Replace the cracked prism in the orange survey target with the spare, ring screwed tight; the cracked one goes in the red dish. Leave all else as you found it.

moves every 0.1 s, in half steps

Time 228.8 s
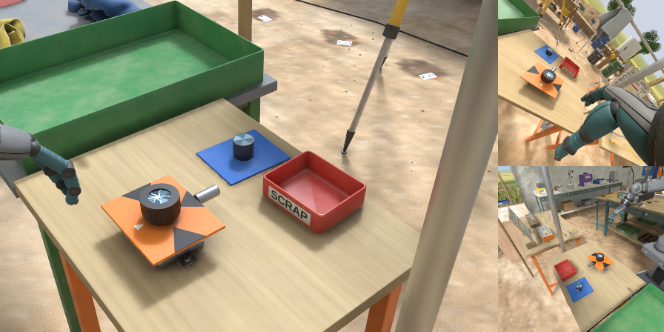C538 R443596358500600500592500540081t513490603i518589604m503590605e342549350

R502500500
B503497500
B512491500
B525482500
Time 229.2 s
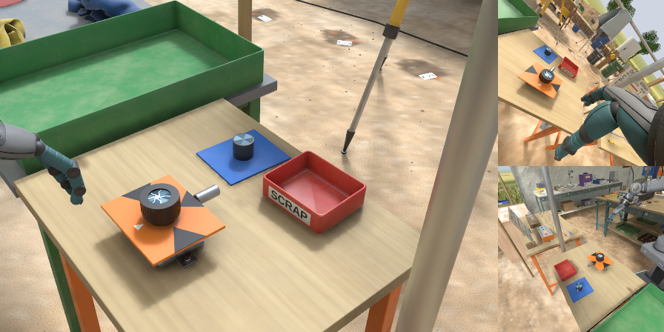C538 R446596357501600500592499540081t513490603i518589604m503590605e344549349

B536474500
B544468500
B548464500
R500500498 B549463500
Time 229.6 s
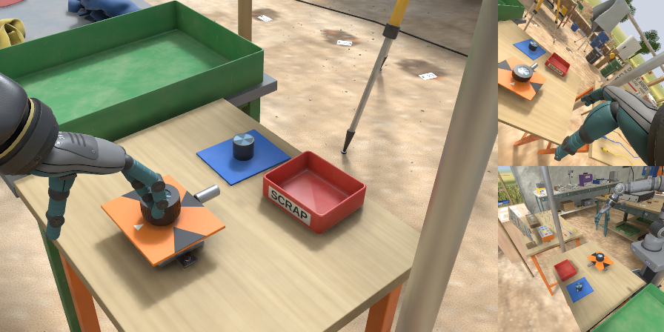C538 R468596352500600500592500540081t513490603i518589604m503590605e365549345

B546466500
B540471500
B530478500
B518487500
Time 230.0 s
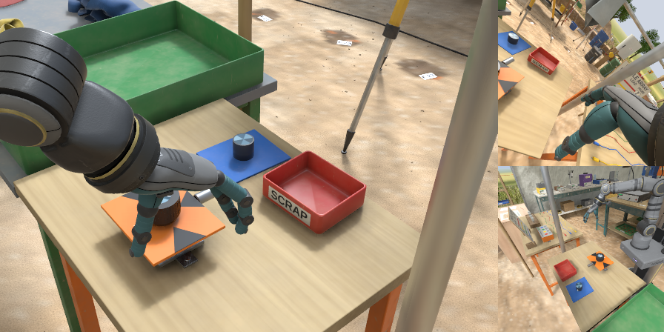C538 R487596348500600500592500540081t513490603i518589604m503590605e385549340

hold
hold
hold
hold
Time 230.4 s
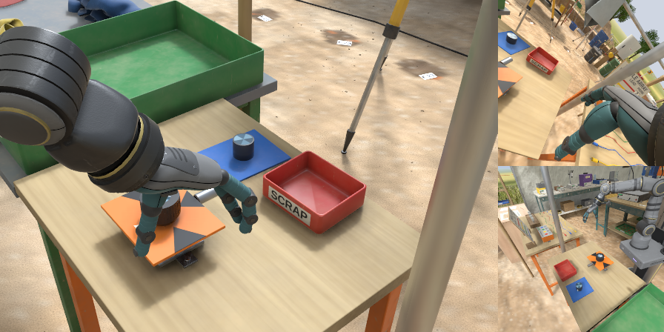C538 R487596348500600500592500540081t513490603i518589604m503590605e387549340

hold
hold
Re500492500
R502502500e500482500
Re502470500
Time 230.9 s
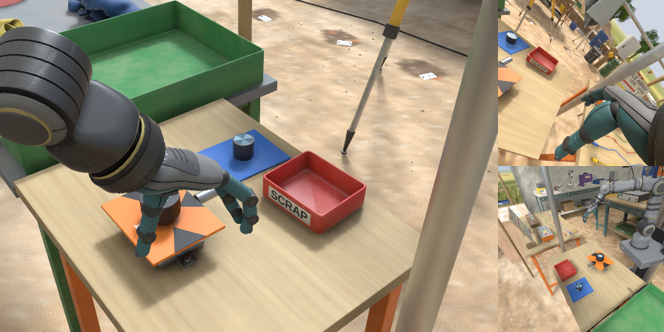C538 R487596348500600500592500540081t513490603i518589604m503590605e387548340

Re502462500
Re504454501
Re504452501
R500500498e506452501
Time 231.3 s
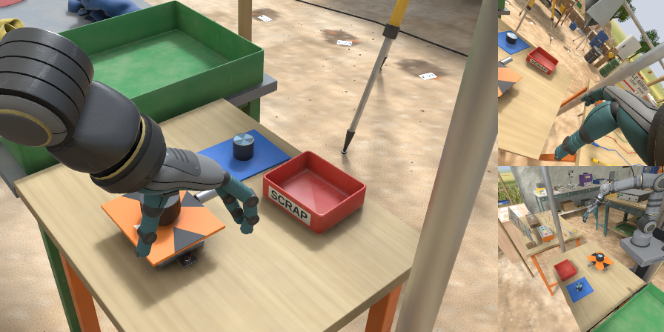C538 R488596348500600500592500540081t513490603i518589604m503590605e387541340

Re506458501
R500498498e504466501
Re502478500
hold
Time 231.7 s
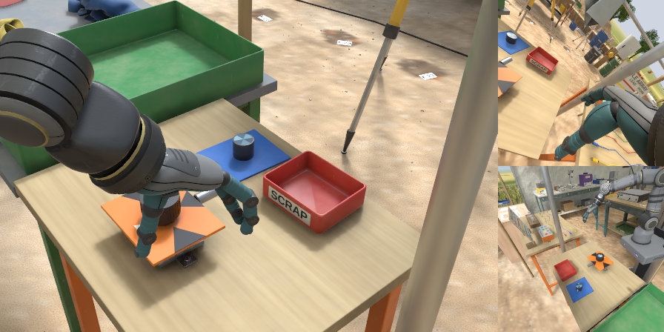C538 R487596348500600500592500540081t513490603i518589604m503590605e388536340

hold
hold
R501502504500504500500
R491512529500528502500t500505501i500495501m500495500
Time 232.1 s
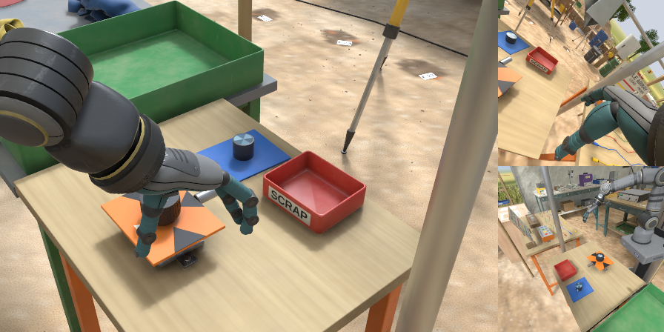C538 R487596348500600500592500539081t513490603i518589604m503590605e388535340

R482524555500556502500
R474532578500576502500t500504501i500495501m500495500
R474534588500586498500t500505501i500497501m500499500
R473536592500590498500t500501500i500499500m500499500
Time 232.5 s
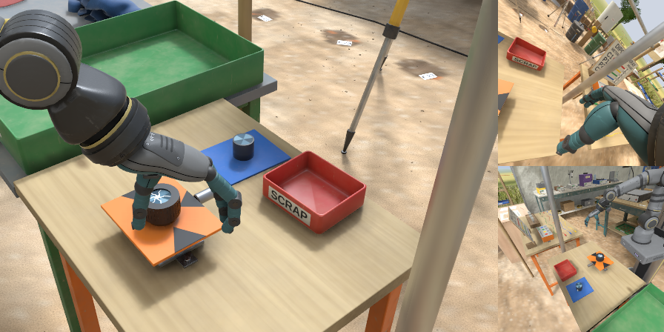C538 R483601359498600500600502502076t513496605i518583606m503585605e384535341

R471538598499598496500t500506501i500497500m500498500
R470542602499604496500t500513501i500492501m500495500
R469544610499614496500t501523501i500486501m500492500
R467546615500620494500t500496499i500503499m500499500
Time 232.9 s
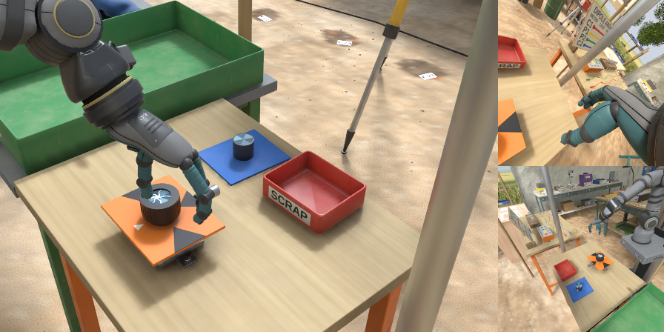C538 R478608375498600500586502449053t513511606i518573607m503579605e390535346

R466548621500626494500i500507499m500502500
R463550625499628496500m500504500
R460552620499628498500
R460554612498628500500
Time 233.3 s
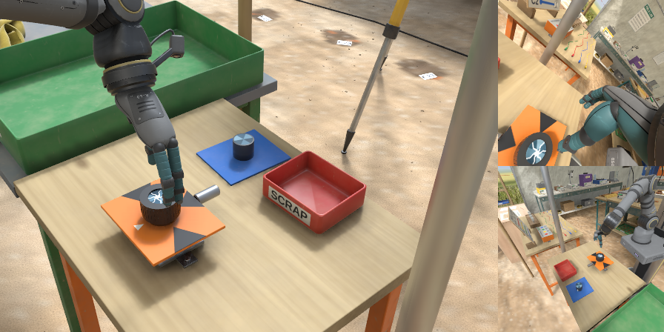C538 R472616395500600501535501406073t513497604i518583606m503582605e412542357

R469556583498628500500
R481558553498626500500
R490558524498626501500e556580557
R496556507500624502500e537566548
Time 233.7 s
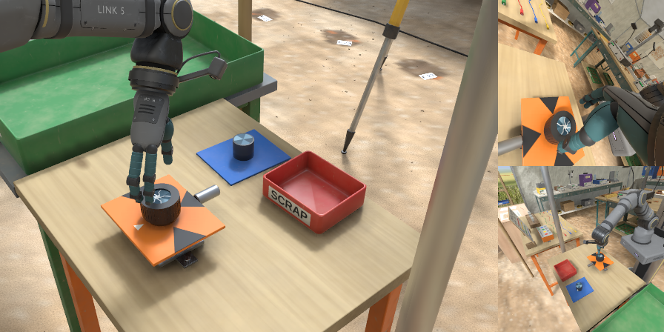C538 R469625403500600500468500405074t513496604i518583606m503582605e425557371

R498552500500616502500e512552552
R500546498500602500500e488544565
R502538499500590498500e470544577
R502530500500578498500e464548578
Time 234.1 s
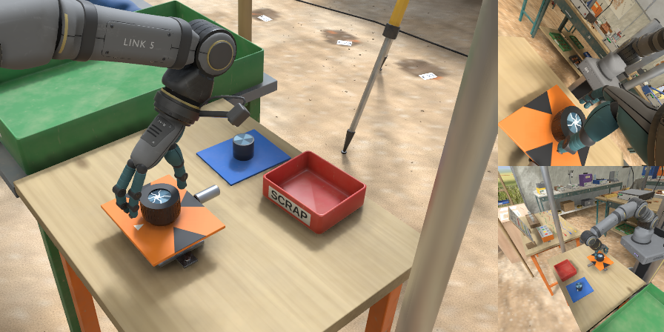C538 R468633403498600499423498436074t513496604i518583606m503582605e425565380

R504520501501566496500t500503500i500498500m500497500e466550570
R506510501501544496500t500509500i500493500m500492500e476538548
Rt500512500i500489500m500488500
R504500499502510499500t500511500i500490500m500489500
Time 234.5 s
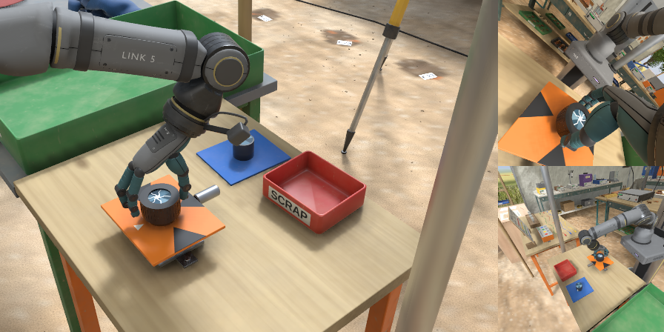C538 R469635404500600499410500456057t513505604i518574606m503574605e421571389

R502500499t500505500i500496500m500495500
Rt500499500i500497500m500496500
Rt500507500i500497500m500498500
Rt501523498i500487499m500493499
Rt503538491i499478496m500488497
Rt504540489i499476495m500486497
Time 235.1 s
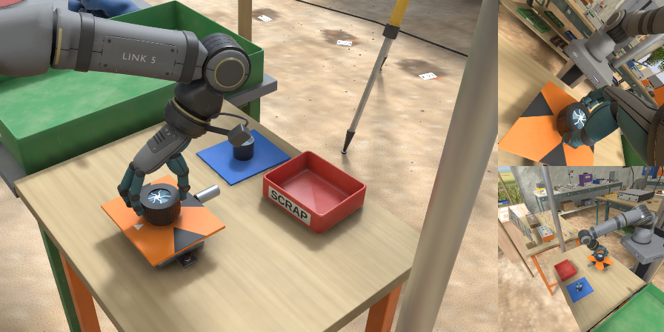C538 R469635404500600500410500457049t512508605i517570605m503570605e421571389

Rt504540488i499474495m501485497
Rt503538489i500476495m501486497
Rt503533492i500480496m501488497
Rt502525495i500484498m500491498
Rt501518498i499489499m500493499
Rt501514498i499493499m500495499
Rt501511500i499495500m500496500
Rt501508500i500497500m501497500
Rt501510500i500495500
R501498496t501519498i500490499m501493499
Rt502531493i500482497m500489497
Rt504541488i499475495m500485496
Rt504539489i499476495
Rt504536491i499478496m501487497
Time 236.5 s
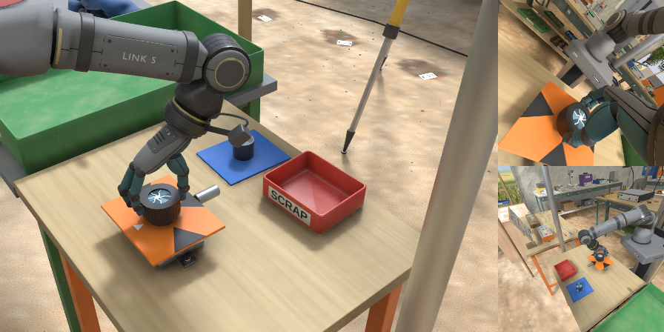C538 R469635404500600500410500457049t512508605i517570605m503569605e421571389

Rt503529494i500482497m501490498
Rt502522497i500487499m501492499
Rt502516498i500491499m501494499
R501498496500484500500t502511499i500495500m500496500
R500498498500454500500t502508500i500496500m500497500
R502498499500418500500t501509500
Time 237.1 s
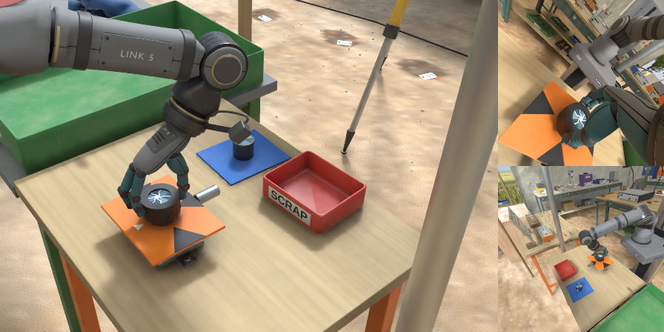C538 R469635404500600500415500447051t513506605i518570605m503570606e420571389

R502498499500386500500t502516499i499492500m501494499
R504498501500366500500t502526496i499485498m501491498
R504498501498356500500t503538490i499477496m501487497
R503498503498352500500t503540489i500475495m501486497
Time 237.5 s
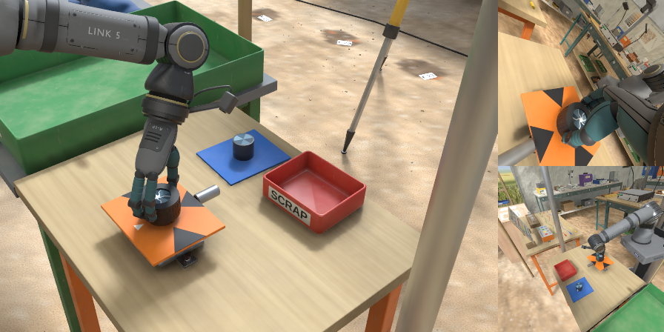C538 R469635404500600501469501405049t513508605i517570605m503569605e411567392

R503498503498350500500t503538489i500476495
R501498502498350500500t503534492i500479496m501487497
R501498502500350500500t502527495i499483498m501490498
R501498502500350500500t502520497i499488499m501492499
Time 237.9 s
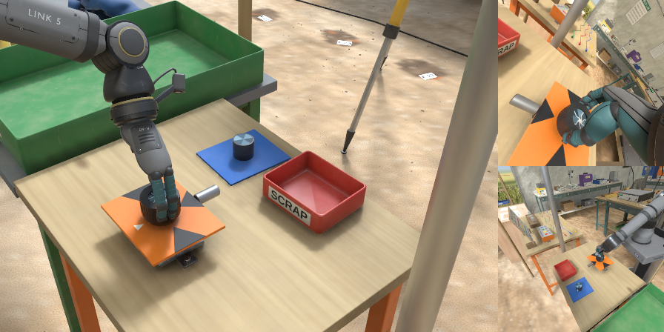C538 R469635404500600500546500411049t512508605i518569606m503570605e398555388

R500498502500350500500t502515498i499492499m501494499
R500498502500352500500t502512499i499494499m501495499
R498500501500352500500t501509500i499496500m501496500
R498500501500358500500t500511500
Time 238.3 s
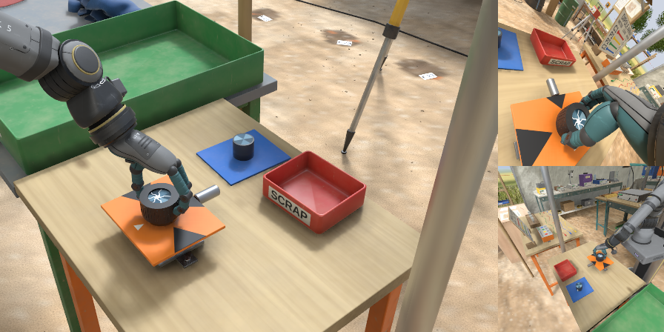C538 R469635404500600500596500471051t513506605i518570605m503569606e392544374

R496500501500368500500t500517498i499492499m501495499
R496502501500380502500t501527495i499485498m501491498
R498500501500402500500t502538490i499477496m501487497
R500500500502424500500t502536491m501486497
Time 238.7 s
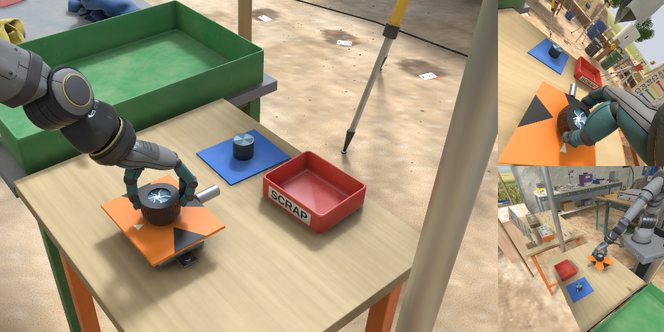C538 R469635404499600499594501533049t513509604i517571605m503570605e395538360

R500500500502442499500t502532493i500478497
R500500500500452500500t502527495i500481498m501488498
R500500500500456500500t501522496i500485498m500491498
R500500500500458500500t501516498i499489499m500493499
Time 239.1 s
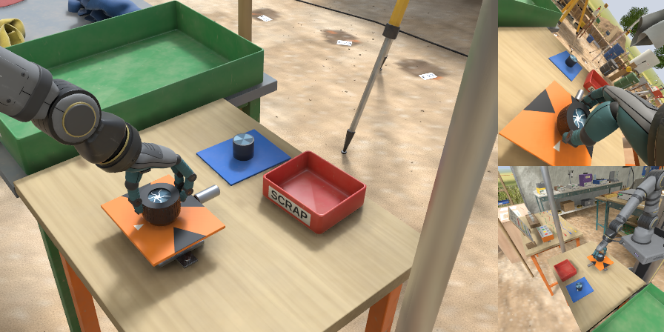C538 R469635404500600499582500557050t513508605i518570605m503570605e400538353

R500500498500456500500t501512499i499492499m500494499e532504463
R500502498500444500500t500510499i499493499m501495499
R500500500501430502500t499511499i500491499m501494499
R500500500501420502500t499516498i500488499m501492498e559518447
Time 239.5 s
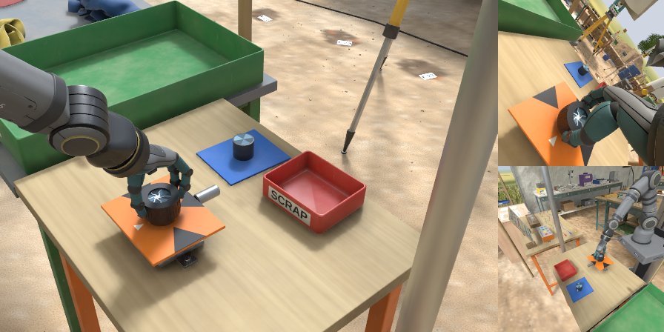C538 R469635404500600498562501578050t514508604i518572605m503571605e405538347

R500498500503404503500t500523496i500482498m501489498
R500498500504384501500t500525495i499481498m501488498
R500498500504368501500i499482498
R500500498502356500500t501524496i499484498m501489498
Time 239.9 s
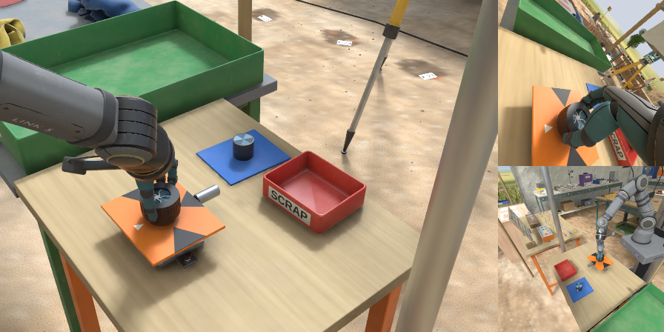C538 R468635404500600500506500600049t512507604i518569605m503569605e417543339

R501500496502352500500t502524497i499487499m501491499
R501500494500352502500t501522497i499489499m501493499
R503500495500352502500t501519498i499491499m501494499
R503502495498352501500t500516498i499492499m501495499
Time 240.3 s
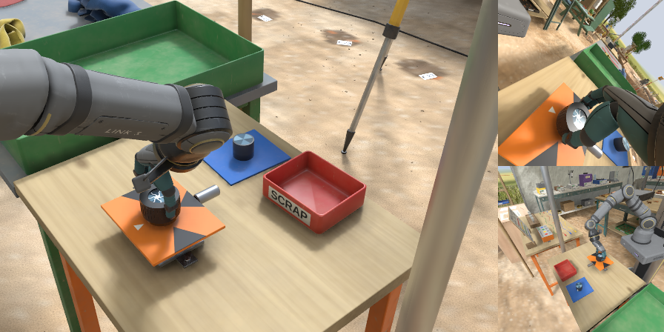C538 R469635404500600501433500574050t513507604i518570605m503569605e433555338

R503502495498352500500t500515499i499493500
R503502497498350500500i499492500
R503500497498350500500t501519498i499489499m500492499
R504500499498352500500t501524496i499485498m500490498
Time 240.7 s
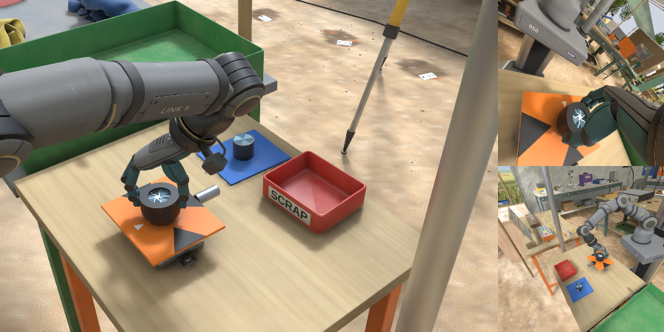C538 R469635404501600501400500504050t513508604i517571605m503570605e442567350

R504502499498352500500t502529494i499481497m501488497
R504500501498352500500t502528495m501488498
R504500501498374500500t501514498i500491499m501494499
R502500500498416500500t500499500i500501500m500500501
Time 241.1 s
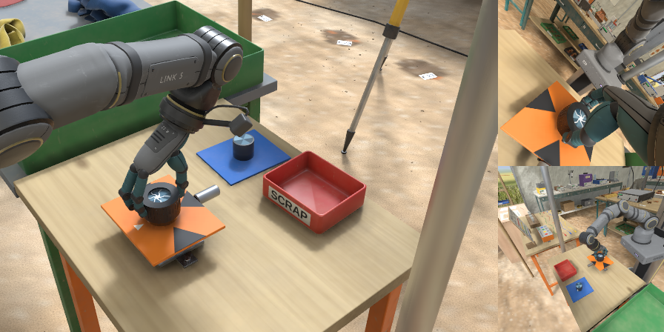C538 R469635404500600501424501435050t513508604i518570605m503570605e441572361

Rt500499500m500501500
Rt500498500i500502500m500502500
Rt500498500i500502500m500502500
Rt500498500i500503500m500503500
Rt500495500i500506500m501506500
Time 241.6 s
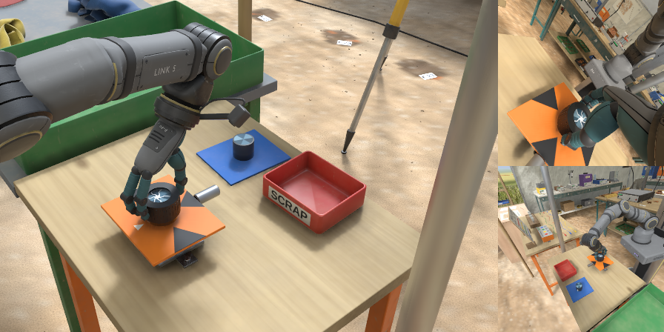C538 R469635404500600500432500427056t513505604i518574605m503573606e440572363

Ri500504500m501505500
hold
Rt500499500m500501500
R500500500500524500500
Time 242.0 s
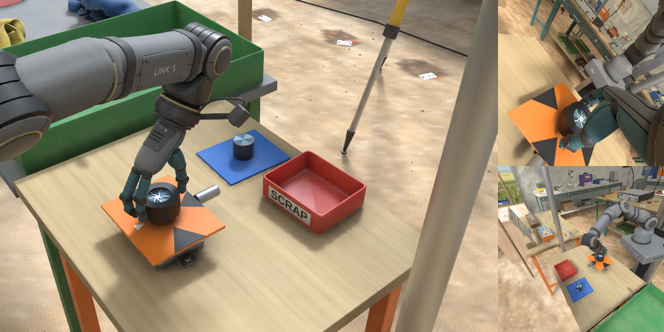C538 R469635404500600500432500427064t513501604i518577605m503578606e440571363

R500500498500556500500
R500500498500594500500
R499500498500620500500
R499498498500636502500
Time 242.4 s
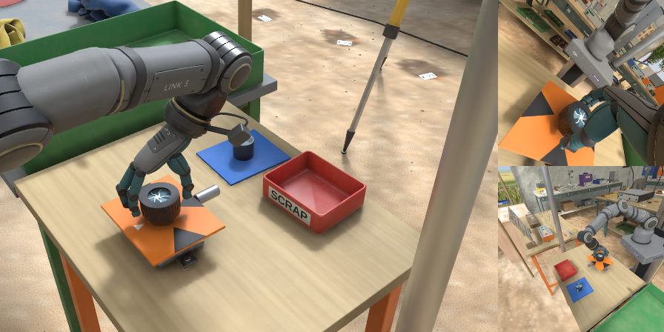C538 R469635404501600500406501466064t513501604i518577605m503578606e442572360

R499498498500644502500
R499498498501648502500
R498498500502650500500
R498498500502650500500
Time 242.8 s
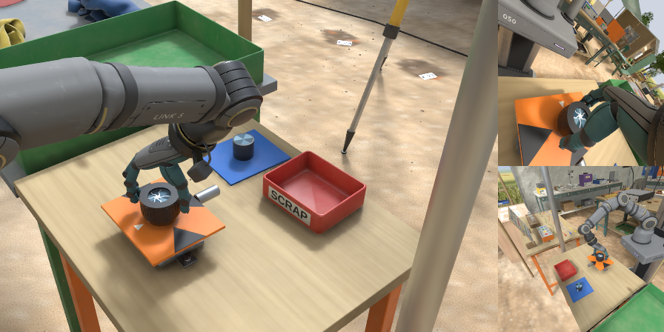C538 R469635404501600500409501542064t513501604i518578605m503578606e440565347

R498498500502650500500
R498498500502650500500
R500498500502650500500
R500500500500650500500
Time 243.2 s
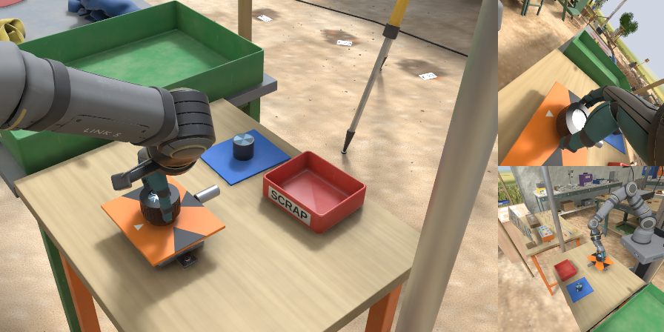C538 R468635405500600500467500594064t513501604i518578605m503578606e429552338

R500500498500650500500
R502502499500650500500
R503502497500648500500
R503502497500624500500
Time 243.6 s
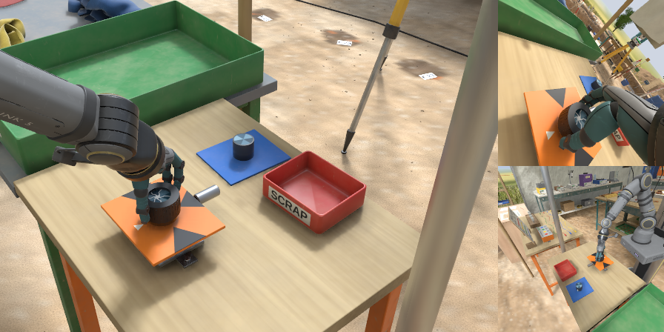C538 R468636405499600499545502589064t513501604i518578605m503578606e413541341

R502498499500592498500
R504496499503564497500
R504496501502550499500
R502496500500546498500
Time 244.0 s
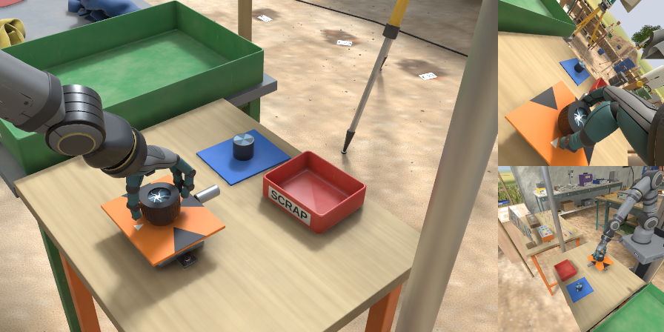C538 R469636404499600500575501567064t513501604i518578605m503578606e404538349

R501496502500544500500
R501496502500544500500
R502498500500548500500e467500541
R504498499500554500500
